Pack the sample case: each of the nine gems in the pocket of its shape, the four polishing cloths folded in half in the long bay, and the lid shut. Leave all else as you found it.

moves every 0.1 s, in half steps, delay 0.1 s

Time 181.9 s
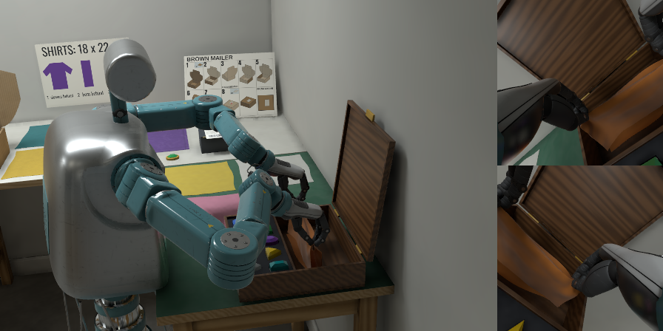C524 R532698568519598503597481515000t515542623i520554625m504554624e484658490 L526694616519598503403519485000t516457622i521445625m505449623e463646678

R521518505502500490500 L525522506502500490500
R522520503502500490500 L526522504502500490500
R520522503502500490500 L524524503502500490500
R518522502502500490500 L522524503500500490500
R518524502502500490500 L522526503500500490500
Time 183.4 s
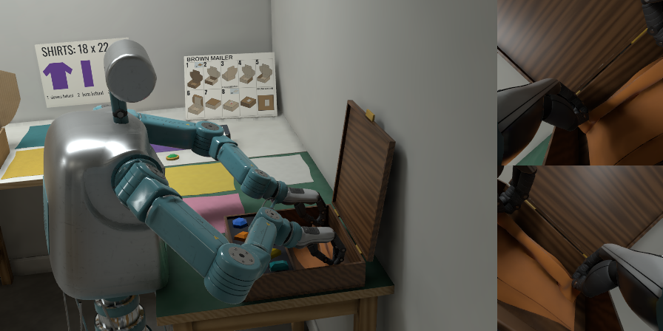C524 R544715570540592506591460514000t515542623i520554625m504554624e483668493 L540714618539592506409540486000t516457622i521445625m505449623e461667674

R500504500 L500504500e496512499
hold
hold
hold
hold
hold
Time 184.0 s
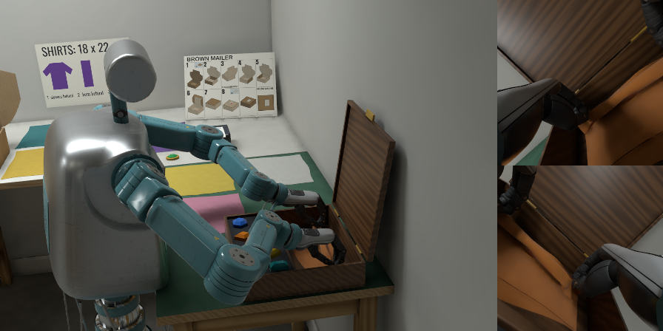C524 R544716570540591506590459513000t515542623i520554625m504554624e483669493 L540714618540591506410541487000t516457622i521445625m505449623e460669673

R506500499500500498500 L504500501501500496500
R514498501501500494500 L506500501500500492500e495516497
R518498504502500490500 L506502499500500490500e493522496
R518498504500500490500 L508502502502500490500
R516498504500500492500 L508502500502500492500
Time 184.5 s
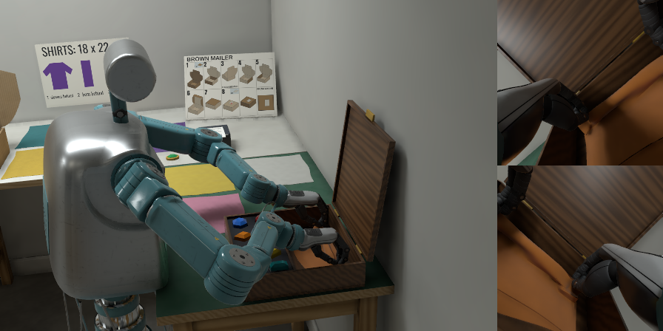C524 R547715570545589507588455513000t515542623i520554625m504554624e483669494 L542714618545589507412545487000t516457622i521445625m505449623e459672673

R514496501502500492500 L506500501501500494500
R510498502501500494500 L504500501501500494500
R506498501501500496500
L502502500
L502500500
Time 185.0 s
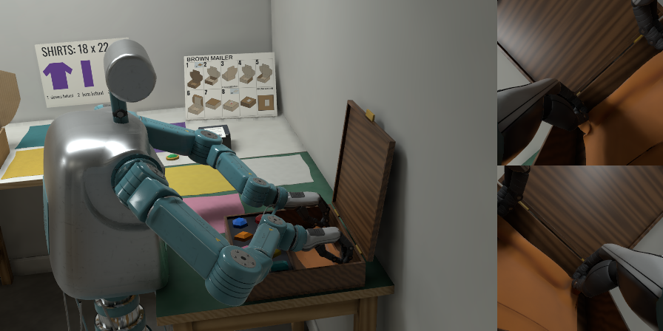C524 R550714571549587507586450513000t515542623i520554625m504554624e484671495 L543714618549587508414550487000t516457622i521445625m505449623e458673672

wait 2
R498502500t502513495i500490496m500497499 L498500500t501489496i499511496m500502500
R496502499t501505498i501496498m500501500 L496502499t500497499i500505498m500498501
R494502499t501495501i501503500m500505501 L494502501t499507502i500497500m499493502
R494502499t500493502i501505501 L494502501t499508502
R494502499t500487502i500510501m500509501 L494502499t499513502i500490501m499489501
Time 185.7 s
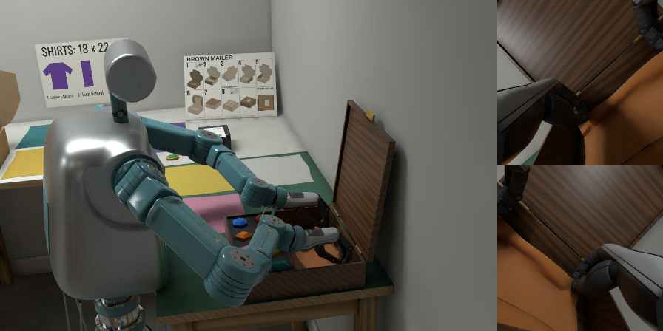C524 R549715571549587508586450513001t515540623i521555624m504557624e483671494 L542715618549587508414550487000t516459623i521445625m504445625e458673673

R494502499t500493501i500505501m500504501 L494502499t500505501i500497501m500497500
R494502499t500492500i500507500m500507500 L494502499t500508500i500493500m500494500
R494502499t500498500i500501500m500501500 L494502499t500502500i500499500m500499500
R496498499t500495500i500505500m500504500 L496498499t500507500i500494500m500494500
R498490500t500498500i500502500m500502500e504490499 L496492499t500502500i500499500m500498500
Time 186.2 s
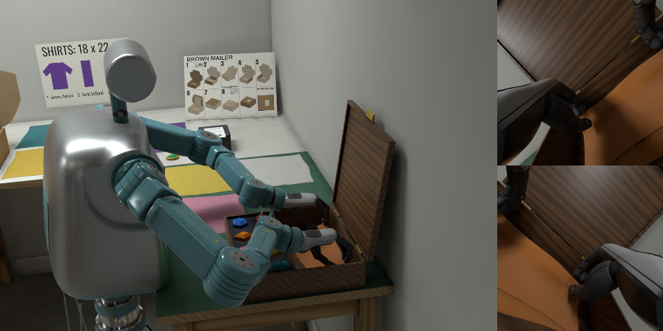C524 R548715570549587507586450513020t515529624i521564625m504564625e483671494 L541715618549587508414550487017t515469624i521437625m504437625e458674673

R498482502t500496500i500504500m500504500 L498482500t500505500i500495500m500495500
R498476502t500498500i500502500m500502500 L498474500t500501500i500498500m500498500
R496468499t500497500i500503500m500503500 L498466500t500504500i500496500m500496500
R497460497 L496460499
R494452499i500501500 L492454500
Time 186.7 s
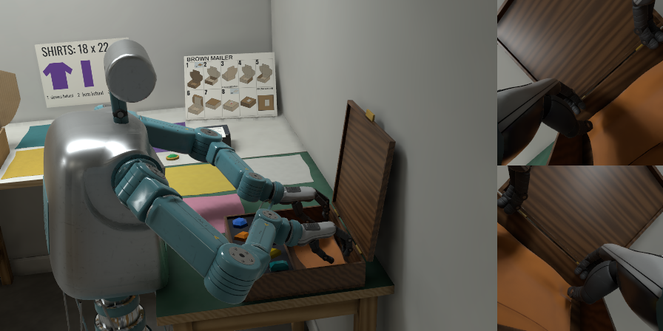C524 R547709570549587507586450513028t515525624i521569625m504569625e483668493 L540709618549587508414550487027t515474624i521432625m504432625e459672674

R492452500 L492454500
R494470501 L494470499
R498490500 L498488498
hold
hold
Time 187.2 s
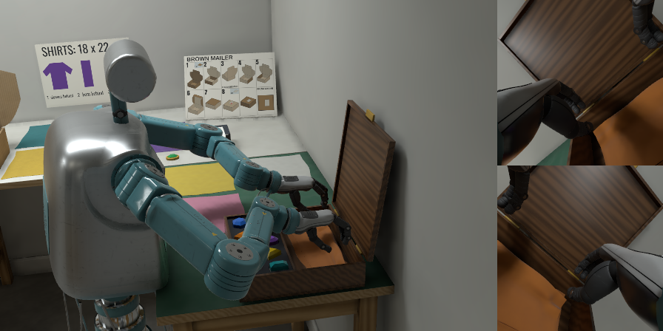C524 R546701570549587508586450513030t515524624i521569625m504570625e483665492 L539701618549587508414550487030t515476624i521431625m504430625e459669676

hold
R497496503 L497496505
R494490509t501501500i500499500 L493492511t500499500m500501500
R487480520500498502500t501500500m500499500 L486482517500500502500
R481474528499498504500 L480476526499498504500
R473472537499498506500 L471470538499498506500e490482543
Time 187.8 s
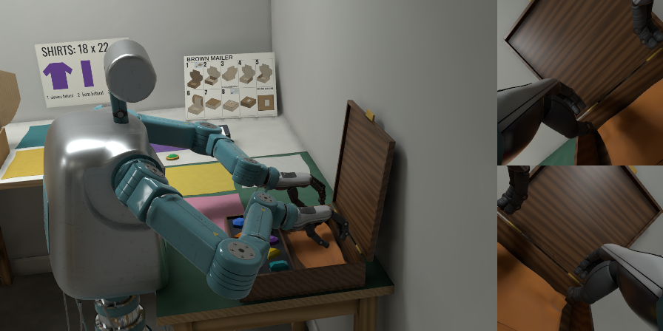C524 R544699573548587508586451513029t515525624i521569625m504569625e484665493 L537699620548587507414549487029t515475624i521431625m504431625e459668678

R466472548498498508500 L463472547499498506500e484480552
R459478560498498508500 L454478557498496508500e475486562
R454486567498498508500e542518569 L448486566498496510500e468492567
R448494574496496509500e543522582 L442494575497496512500e458494575
R447496580497496512500e540524593 L437498578497496512500e450492577
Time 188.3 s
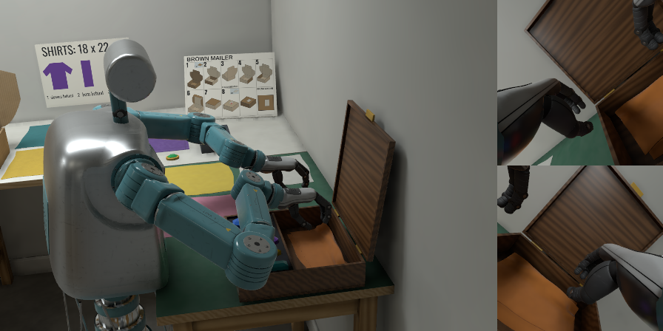C524 R534693587543590507589457516029t515525624i521568625m504569625e493669504 L525693635542590507411543484029t515475624i521431625m504431625e454665693

R444500584497496512500e534526602 L435500579497496512500e444492575
R442500581498498510500e529522605 L436500580497496512500e438492574
R442498581498498510500e522518608 L436502580497496512500e430490570
R444498582497496512500e514514610 L436500580497496512500e425486567
R444498584497496512500e510498607 L436500580497496512500e420482564
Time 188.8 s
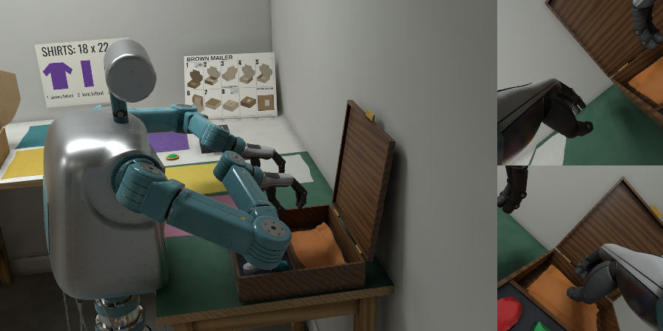C524 R519693609533594506592466519029t515525624i521568625m504569625e501675530 L508693656533594506408534480029t515475624i521431625m504431625e439663712

R442502583497496512500e520458601 L436500580497496512500e413480558
R445502578498496510500e520436593 L439502576498498510500e410480551
R451506571498496510500e509444584 L442506573497498512500
R457512564497496512500e500460572 L448512564497496512500
R462518557497496514500e494466560 L456518556497496512500
